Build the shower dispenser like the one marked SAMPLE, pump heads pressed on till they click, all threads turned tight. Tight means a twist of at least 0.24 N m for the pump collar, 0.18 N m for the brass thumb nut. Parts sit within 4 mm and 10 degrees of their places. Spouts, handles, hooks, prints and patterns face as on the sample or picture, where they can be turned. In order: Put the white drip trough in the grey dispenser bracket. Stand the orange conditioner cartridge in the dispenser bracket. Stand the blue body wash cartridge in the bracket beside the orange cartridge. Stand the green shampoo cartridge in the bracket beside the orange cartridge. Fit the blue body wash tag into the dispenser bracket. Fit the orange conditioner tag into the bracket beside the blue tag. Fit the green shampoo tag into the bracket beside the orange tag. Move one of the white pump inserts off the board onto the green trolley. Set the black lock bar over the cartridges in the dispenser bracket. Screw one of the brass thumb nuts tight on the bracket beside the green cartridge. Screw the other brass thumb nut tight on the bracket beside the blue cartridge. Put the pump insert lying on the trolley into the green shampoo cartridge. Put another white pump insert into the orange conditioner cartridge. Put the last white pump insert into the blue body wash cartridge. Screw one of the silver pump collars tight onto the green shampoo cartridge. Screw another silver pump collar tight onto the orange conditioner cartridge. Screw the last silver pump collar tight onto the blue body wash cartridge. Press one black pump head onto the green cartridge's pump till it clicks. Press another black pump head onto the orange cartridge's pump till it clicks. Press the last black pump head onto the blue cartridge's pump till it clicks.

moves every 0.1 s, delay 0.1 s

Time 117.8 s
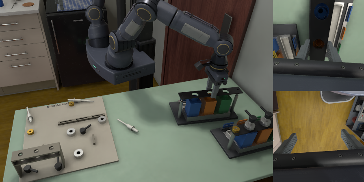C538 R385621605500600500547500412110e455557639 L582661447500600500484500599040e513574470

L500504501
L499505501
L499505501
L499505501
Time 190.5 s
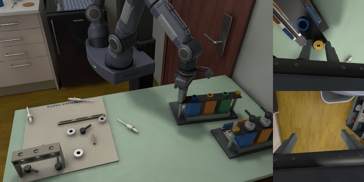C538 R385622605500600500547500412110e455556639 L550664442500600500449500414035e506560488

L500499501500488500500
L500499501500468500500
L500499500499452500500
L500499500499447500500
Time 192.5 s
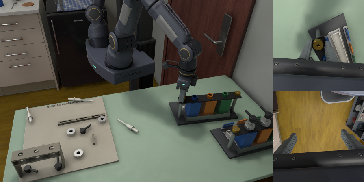C538 R385622605500600500547500412110e455556639 L550664442500600501517499599031e503560485

L500500500500447500500
L500499500500446500500
L500499501500447500500
L499499501500447500500
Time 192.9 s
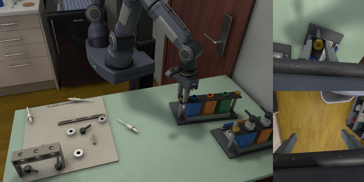C538 R385622605500600500547500412110e455556639 L550664442499600501443499582031e502561484

L499500501500447500500e500500501
L500500501500447500500
L501499501500445500500
L500499500500445500500
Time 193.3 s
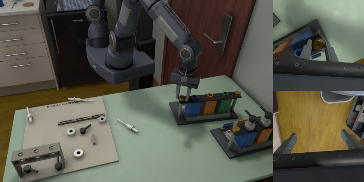C538 R385622605500600500547500412110e455557639 L550664443499600500404499529031e502561484

L499499500500446500500
L499499500500446500500
L500499501500459500500
L500500501500479500500
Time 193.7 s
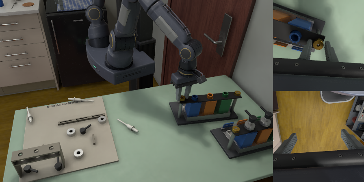C538 R385622605500600500547500412110e455557639 L550664442499600500414499449031e501561483

hold
hold
L500499501500500499491
hold
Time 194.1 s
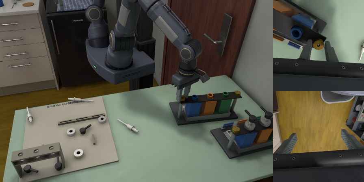C538 R385622605500600500547500412110e455557639 L550664442499600500417499445031e501561482

L500499501500500500500
hold
L500500501500512500494
L500500501500533500500
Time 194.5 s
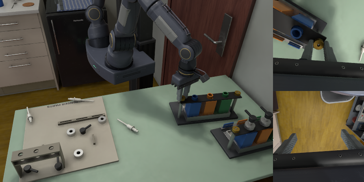C538 R385622605500600500547500412110e455557639 L550664442499600500416499446025e500561483

L500500501500548500500
L500500501500554500500
L499500501500555500500
L499500501500555500500
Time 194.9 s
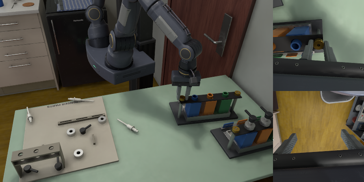C538 R385622605500600500547500412110e455557639 L550664442499600500402499521025e501561483

L499500501500554500500
L499500501500554500500
L499500501500554500500e505499503
L499500501500555500500
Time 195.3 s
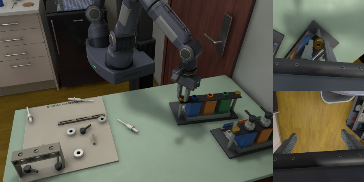C538 R385621605500600500547500412110e455556639 L551664442500600500445499583025e502560484

L499500501500555500500
L499500501500554500500
L499500501500555500500
L499500501500555500500
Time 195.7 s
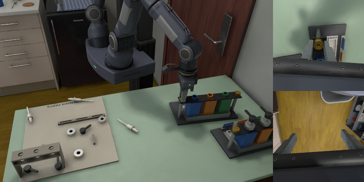C538 R385622605500600500547500412110e455556639 L551664442500600501520499598025e503560485

L499500501500555500500
L499500502500554500500
L499500502500555500500
L499500502500555500500
